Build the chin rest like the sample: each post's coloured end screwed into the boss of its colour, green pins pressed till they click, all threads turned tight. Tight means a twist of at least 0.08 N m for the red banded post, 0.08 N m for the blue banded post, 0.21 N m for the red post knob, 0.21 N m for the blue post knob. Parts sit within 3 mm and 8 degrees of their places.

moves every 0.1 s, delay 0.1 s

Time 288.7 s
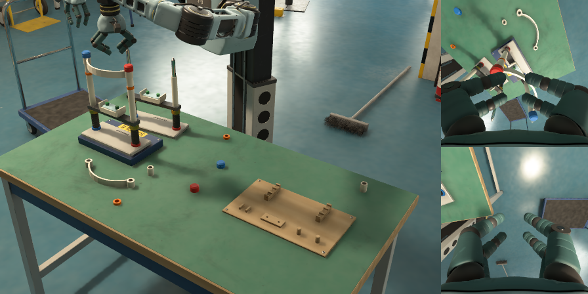C531 R355683798500600500430500571029t518477631i519523631m481523631r481478631e422637834 L418661653500600500406500465026t518522609i519480609m481480609r481520609e483626621

L524546438499512500500i500496501
L527559447499511500500r500502500
L529565453499510500500
L529568456499510500500
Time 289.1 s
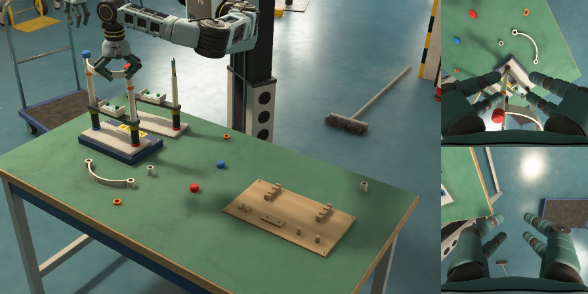C531 R355683797500600500430500571029t518477631i519523631m481523631r481478631e422637834 L424676633500600500402500478036t518527611i519474611m481474610r481526611e496632613

L529568457500510500500
L530568457500509500500
L530568457500509500500
L530568458499509500500
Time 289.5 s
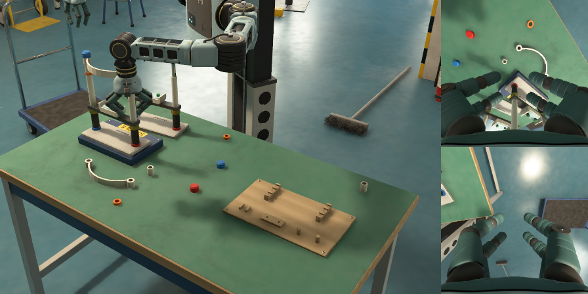C531 R355683797500600500430500571029t518477631i519523631m481523631r481478631e422637834 L433699618500600500401500489036t518527611i519474611m481474610r481526611e508641609

L529568458499510500500
L529568458499510500500
L529568457500509500500
L529567458500509501500
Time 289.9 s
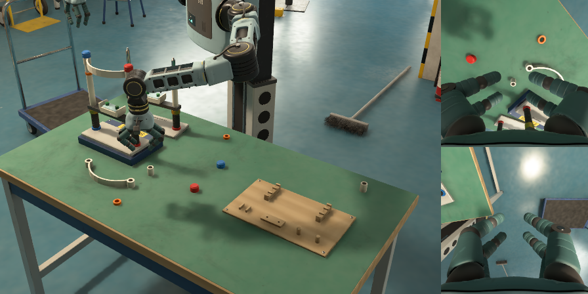C531 R355683797500600500430500571029t518477631i519523631m481523631r481478631e422637834 L442721604501600500400501500036t518527611i519474611m481474610r481526611e516648608

L528564459499509501500
L526560462499508501500
L522551468499507501500
L517540474499506501500
